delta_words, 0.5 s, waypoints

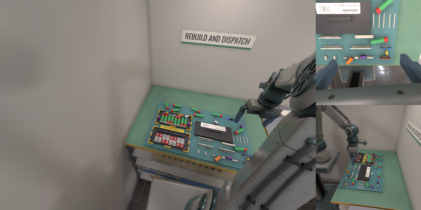R 423 483 364, 0 100 0, 98 0 -18, 110. Base. Camera 717, 0 72 70, 100 0 0

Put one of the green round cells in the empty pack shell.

R down 118 tipaway 0 B500500500
